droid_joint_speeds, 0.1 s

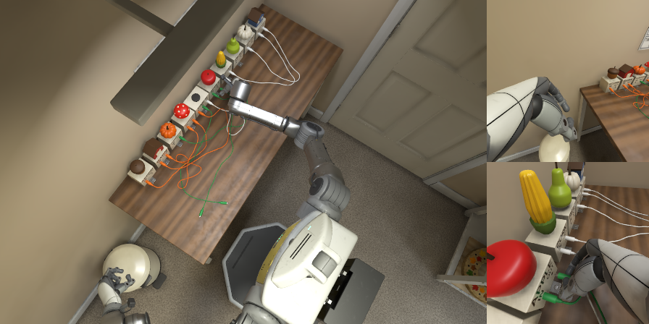R joints 21 45 -16 86 23 -77 121, 687 -537 32, 51 29 -81, -1 -94 -34, 0, tips 18 40 122, 19 61 124, 7 49 68, -11 46 60. L joints 0 69 -1 132 69 -55 53, 520 336 202, 0 -54 -84, -100 0 0, 5, tips 17 -36 122, 18 -66 124, 7 -47 80, -11 -44 72. Torso joints 767. Base. Camera 245 128 1513, 11 -27 -96, -84 -54 6

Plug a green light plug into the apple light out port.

[0.07, -0.02, -0.02, -0.11, 0.00, 0.03, -0.02, 1.00, 0.000, 0.000, 0.000, 0.000, 0.000, 0.000, 0.000, 0.000, 0.000, 0.000, 0.000, 0.000, 0.00, 0.00, 0.00, 0.00, 0.00, 0.00, 0.00, 0.96, 0.000, 0.000, 0.000, 0.000, 0.000, 0.000, 0.000, 0.000, 0.000, 0.000, 0.000, 0.000, 0.000, 0.000, 0.000, 0.00]
